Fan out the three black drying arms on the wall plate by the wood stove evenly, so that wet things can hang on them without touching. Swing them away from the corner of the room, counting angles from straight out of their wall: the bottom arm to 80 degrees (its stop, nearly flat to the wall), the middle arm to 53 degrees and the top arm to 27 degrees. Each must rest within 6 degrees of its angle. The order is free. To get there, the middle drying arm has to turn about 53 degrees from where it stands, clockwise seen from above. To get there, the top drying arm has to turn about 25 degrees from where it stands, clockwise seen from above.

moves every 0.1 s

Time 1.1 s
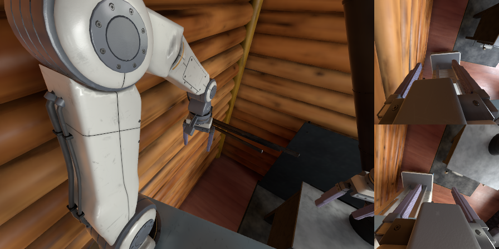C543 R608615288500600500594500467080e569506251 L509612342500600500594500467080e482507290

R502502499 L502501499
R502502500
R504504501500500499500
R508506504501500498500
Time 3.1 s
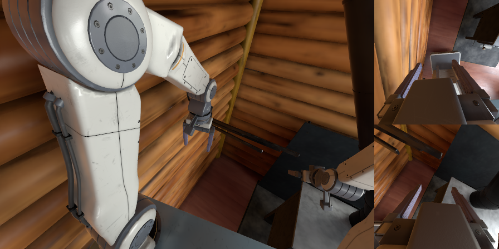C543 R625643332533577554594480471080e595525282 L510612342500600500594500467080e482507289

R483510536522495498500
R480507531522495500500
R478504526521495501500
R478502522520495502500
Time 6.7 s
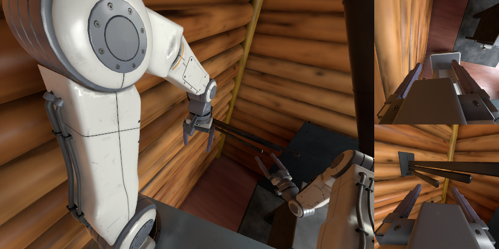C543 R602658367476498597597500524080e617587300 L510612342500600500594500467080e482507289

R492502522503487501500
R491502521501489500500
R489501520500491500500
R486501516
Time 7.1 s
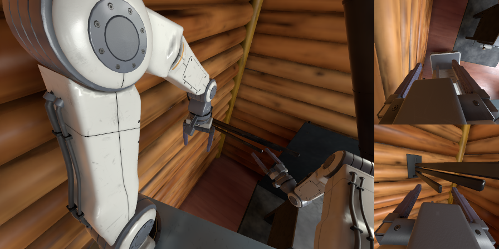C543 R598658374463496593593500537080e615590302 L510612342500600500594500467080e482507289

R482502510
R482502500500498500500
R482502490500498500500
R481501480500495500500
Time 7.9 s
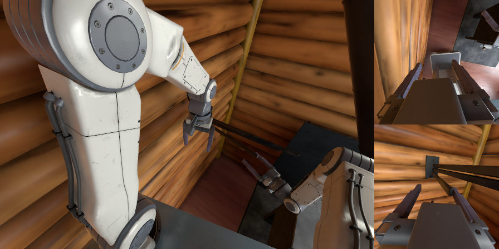C543 R580658362449498586586500551080e613588304 L510612342500600500594500467080e482507289

R441502455498482499500
R437502459499482499500
R434501463499482500500
R431501469500483500500
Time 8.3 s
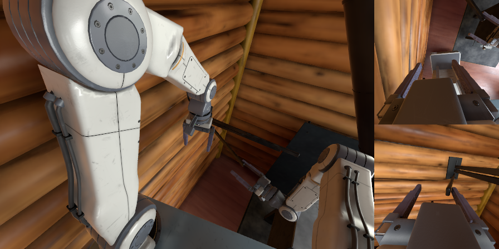C543 R559658349433500575575500567080e611586306 L510612342500600500594500467080e481507289

R429501475500484500500
R428501482500485500500
R428502488500486500500
R428502494500488500500
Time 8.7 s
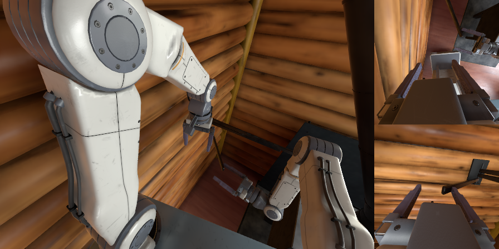C543 R536658343423500563563500577080e598587315 L510612342500600500594500467080e482507289

R428502500500489500500
R428502506499491500500
R430501511499492500500
R437501515500494500500
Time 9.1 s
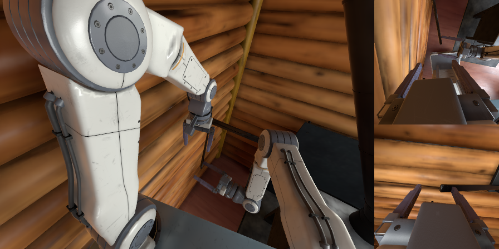C543 R512658345417500556556500583080e574587323 L510612342500600500594500467080e482507289

R446501516500495500500
R460501513
R474501510
R491500504
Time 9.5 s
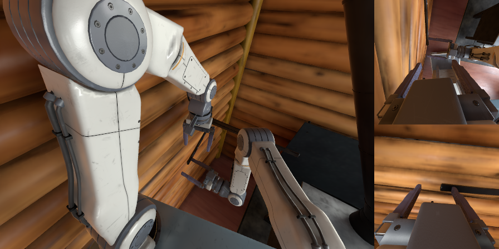C543 R500658349416500554554500584080e557586325 L510612342500600500594500467080e482507289

R505499499
R522494494501501501500
R538489490501502501500
R552483488501504502500 L502501500
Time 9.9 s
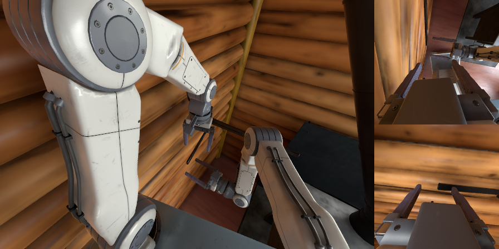C543 R505656348416499555555500584080e562585324 L510612342500600500594500467080e482507289

R561480489501505502500
R566484490502507502500
R568490492502507502500
R569497493502508503500
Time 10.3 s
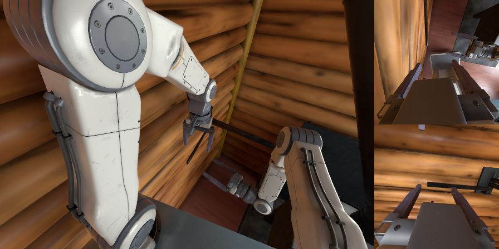C543 R529650344421497561562500579080e585582320 L510612342500600500594500467080e482507289

R571500496503509503500
R573501497503510503500
R574501499503510503500
R575501501503510503500
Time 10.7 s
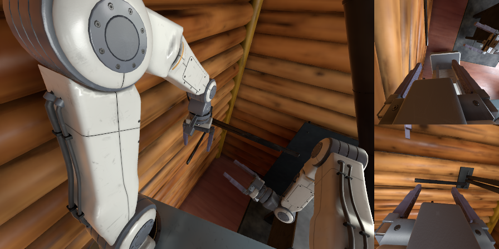C543 R553650343429492570570500571080e607584309 L510612342500600500594500467080e482507289

R575502503503510503500
R574502504503510503500
R574502505503510503500
R574501507503510503500
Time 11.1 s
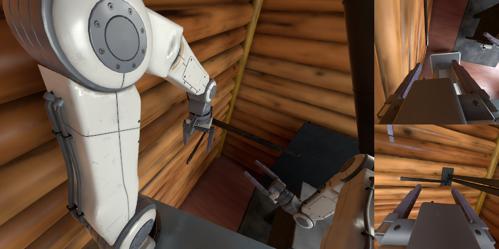C543 R575650345437488576577500564080e620586297 L510612342500600500594500467080e482507289

R574501508503510503500
R574501510503510503500
R573502512503510502500
R572501516503509502500
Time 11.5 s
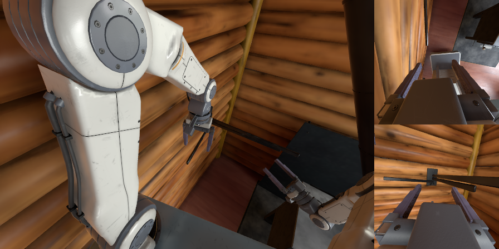C543 R600650348446483582584500555080e627590288 L509612342500600500594500467080e482507289

R569502518503507501500
R559502521502506501500
R546502522501505501500
R528502522501504501500
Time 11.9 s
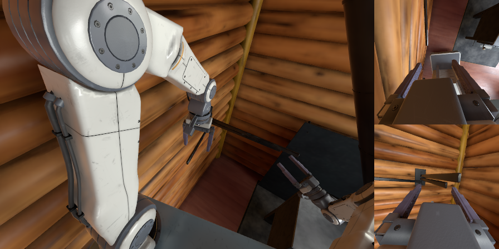C543 R620650355452480585587500549080e629597284 L509612342500600500594500467080e481507289

R514502519
R506503513
hold
R502502502
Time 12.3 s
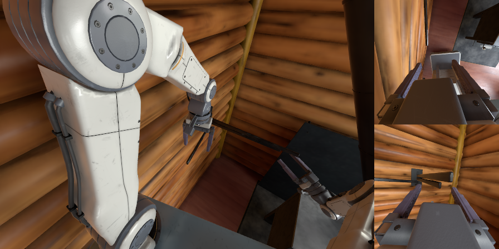C543 R623650360454479586588500547080e627600286 L509612342500600500594500467080e482507289

hold
hold
hold
R500502506
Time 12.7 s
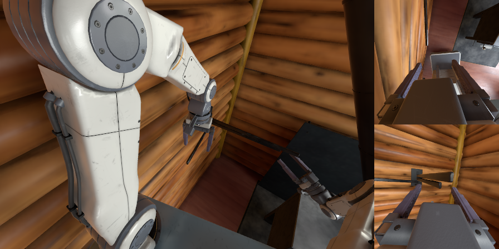C543 R623650360454479586588500547080e627599286 L509612342500600500594500467080e482507289

R498502512
R493502521
R488502528
R484502530
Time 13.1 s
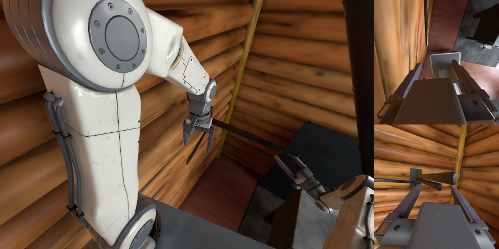C543 R620649365454479586588500547080e625600289 L509612342500600500594500467080e482507289

R482503528
R481502518
R481502507
R483502496
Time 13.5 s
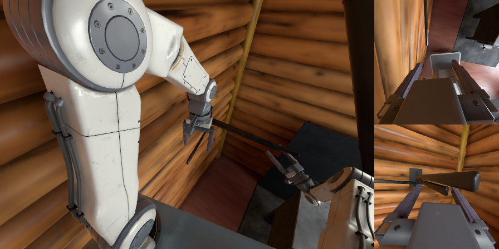C543 R612650372454479586588500547080e621599295 L510612342500600500594500467080e482507289

R484502487
R482502478
R476502470499499500500
R467502463497498499500
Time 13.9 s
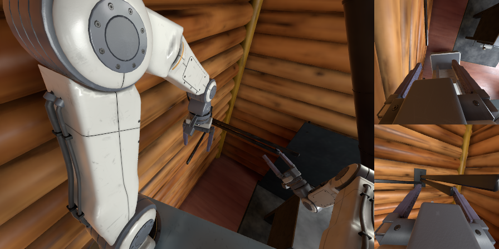C543 R605650364454480587588500547080e621595295 L509612342500600500594500467080e482507289

R460502457495497498500
R453501455493496496500
R449501455491496495500
R446501457490495494500
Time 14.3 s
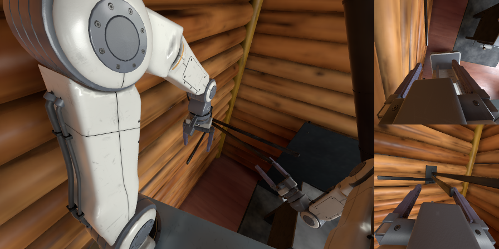C543 R590650349451490586587500550080e623586293 L509612342500600500594500467080e482507289

R443501459491494495500
R441501462493492496500
R439501464495491497500
R437501468497490498500
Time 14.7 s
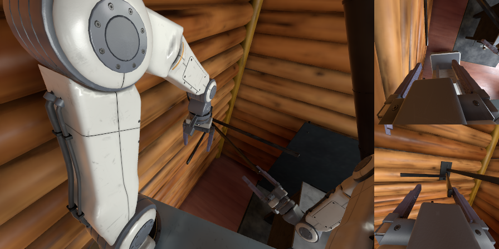C543 R572650338445499583583500555080e623580293 L509612342500600500594500467080e482507289

R435501472499489500500
R434502476500488500500
R434502480500487500500
R439502485500488500500
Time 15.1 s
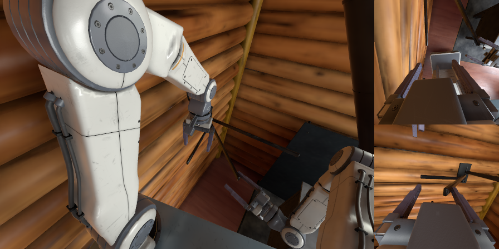C543 R547650328433500575575500567080e615584302 L509612342500600500594500467080e482507289

R446502490500488500500
R460502494500491500500
R475501496500493500500
R493501498
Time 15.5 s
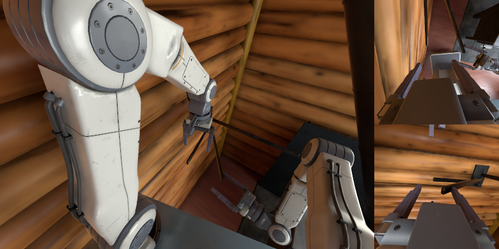C543 R534650326427500568568500573080e603587312 L510612342500600500594500467080e482507289

R508499499500499501500
R526494501500501501500
R541489503500504500500
R555482504500506500500
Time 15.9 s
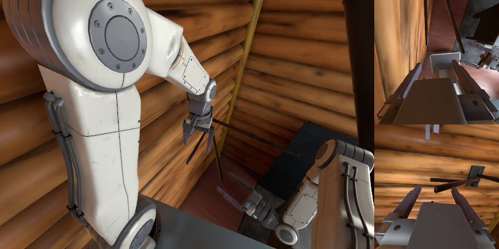C543 R539648326427500568568500573080e609583307 L509612342500600500594500467080e482507289

R562479504500507500500
R566483505500508500500
R568490506500509500500
R570496507500511500500
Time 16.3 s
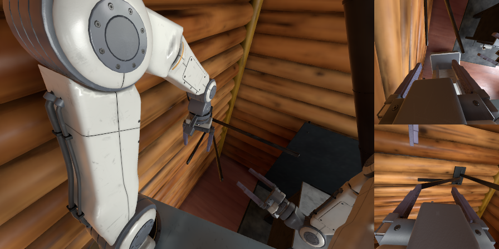C543 R560642328434500575575500566080e622573292 L509612342500600500594500467080e482507289

R573499508500512501500
R574501509500513500500
R575502510500513500500
R575501512500513500500
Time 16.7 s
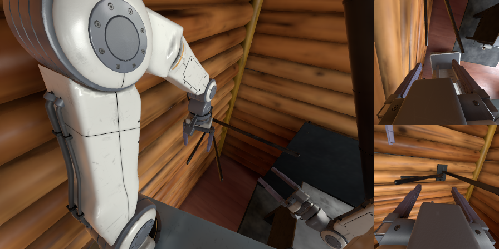C543 R588641332446501584584500554080e629570280 L510612342500600500594500467080e482507289

R574501513500513500500
R574501514500513500500
R573502516500512500500
R572502519500511501500
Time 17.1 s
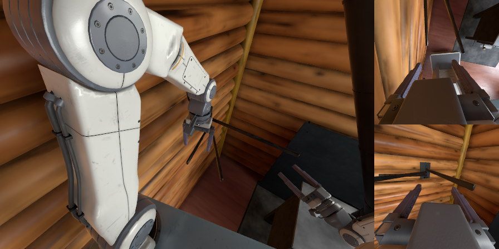C543 R612641337459501591591500541080e632570274 L510612342500600500594500467080e482507289

R569502522501510501500
R558502525501508500500
R545502527500507500500
R525502531
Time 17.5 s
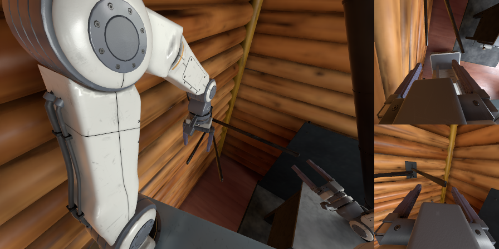C543 R629641344466500594594500534080e633574274 L509612342500600500594500467080e481507289

R509502533500503500500
R496502534
R490502533
R486502528
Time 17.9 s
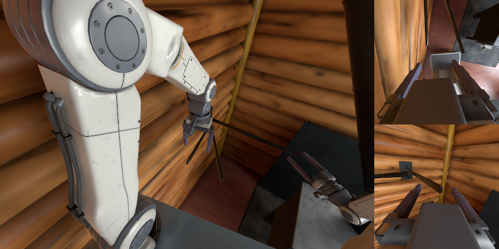C543 R629641357468500595595500532080e630575281 L509612342500600500594500467080e482507289

R483502520
R482501507
R482501495
R482501483
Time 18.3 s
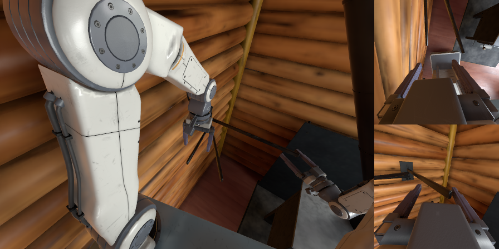C543 R623641359469500595595500531080e627573285 L510612342500600500594500467080e482507289

R479502476500499500500
R471502466500497500500
R462502459
R454502454500496501500
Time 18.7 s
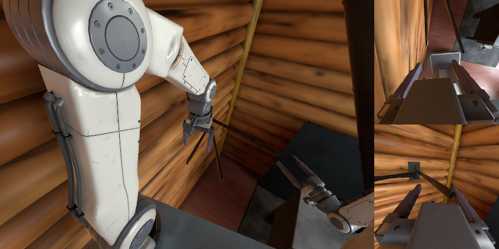C543 R614641349467500595595499533080e628570282 L509612342500600500594500467080e481507289

R449501454500496501500
R445501455500496500500
R444501458500496500500
R447501463500496500500
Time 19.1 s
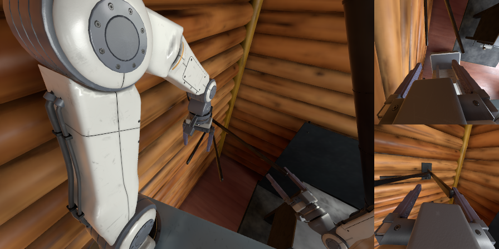C543 R594641332464500593593500536080e631570277 L509612342500600500594500467080e481507289

R453501470
R465501478500497501500
R477501486
R492501493
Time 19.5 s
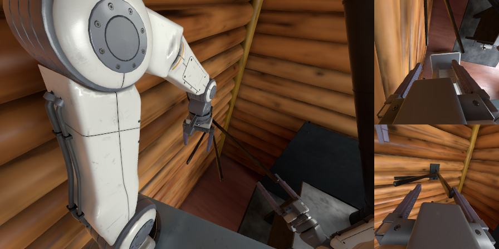C543 R582641325461500592592500539080e633573275 L510612342500600500594500467080e482507289

R504500496500499500500
R515497493
R523492486
R527486475
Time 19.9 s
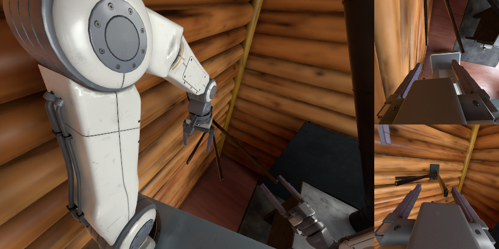C543 R586639321461500592592500539080e634571270 L510612342500600500594500467080e482507289

R527481467
R524480465
R519481468
R514486476
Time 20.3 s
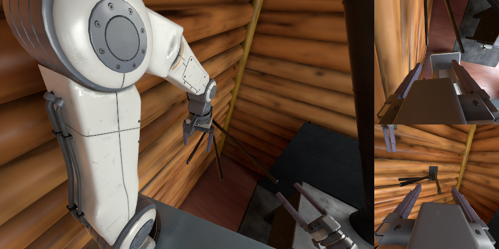C543 R593632310461500592592500539080e636562254 L509612342500600500594500467080e482507289

R509491484
R506496492
hold
hold
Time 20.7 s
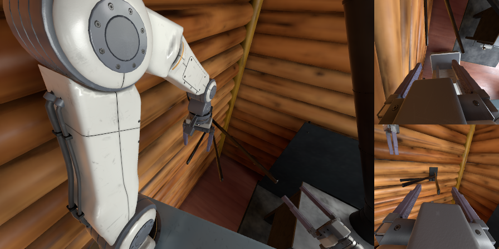C543 R595630307461500592592500539080e636559249 L510612342500600500594500467080e482507289

hold
hold
hold
hold
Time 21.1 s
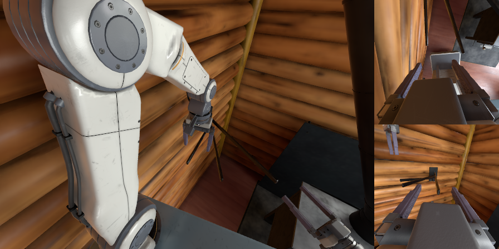C543 R595630307461500592592500539080e636559249 L510612342500600500594500467080e482507289

hold
hold
hold
hold
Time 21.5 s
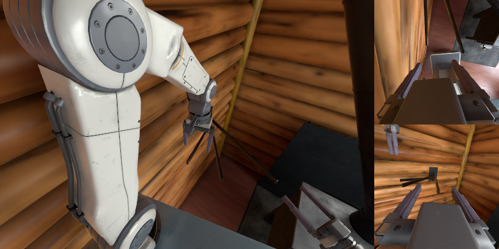C543 R595630307461500592592500539080e636559249 L510612342500600500594500467080e482507289

hold
hold
hold
hold
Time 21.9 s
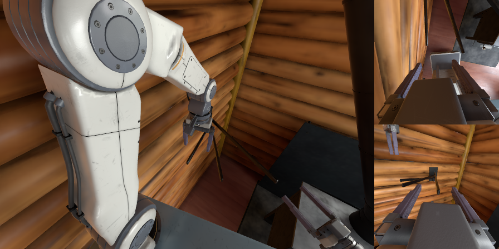C543 R595630307461500592592500539080e636559249 L510612342500600500594500467080e482507289

done
